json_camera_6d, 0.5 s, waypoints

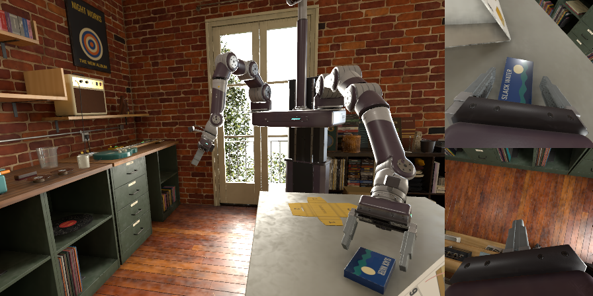R -128 68 1052, -46 88 6, -15 -15 98, 0. L 323 223 482, -53 74 -42, -69 -9 72, 94. Base. Camera 1211, -4 -99 -16
{"right": {"position": [-0.128, 0.068, 1.052], "rotation": [-0.872, -0.445, -0.202, -0.150, -0.150, 0.977], "gripper": 0.000}, "left": {"position": [0.323, 0.223, 0.482], "rotation": [-0.496, -0.670, -0.552, -0.685, -0.088, 0.723], "gripper": 0.094}, "base": [0.000, 0.000, 0.000]}

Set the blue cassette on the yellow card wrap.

{"right": {"position": [-0.128, 0.068, 1.052], "rotation": [-0.875, -0.439, -0.204, -0.151, -0.153, 0.977], "gripper": 0.000}, "left": {"position": [0.314, 0.242, 0.476], "rotation": [-0.494, -0.672, -0.551, -0.688, -0.085, 0.721], "gripper": 0.094}, "base": [0.000, 0.000, -0.001]}
